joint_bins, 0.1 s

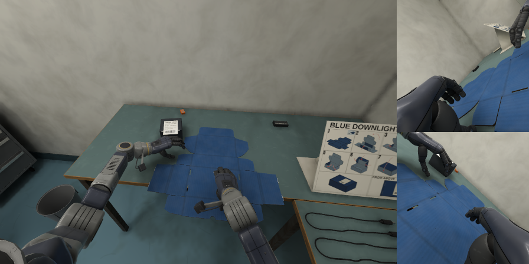R joints -18 0 -13 109 -19 -61 23, 461 -34 43, 26 4 -97, 95 17 26, 96, tips 15 -22 117, 21 116 118, 4 116 119, -12 117 116, -28 114 95. L joints 34 46 -44 40 111 -63 -97, 642 171 41, 33 -54 -77, -41 66 -63, 56, tips 15 -11 125, 21 -83 125, 4 -83 125, -12 -84 122, -27 -82 111. Torso joints 576. Base. Camera 117 11 645, 75 8 -66, 11 -99 0

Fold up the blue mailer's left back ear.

128 126 128 125 127 133 130 255 128 128 128 128 128 128 128 128 128 128 128 128 128 128 128 128 128 128 128 128 128 128 151 128 128 128 128 128 128 128 128 128 128 128 128 128 128 128 128 128 128 128
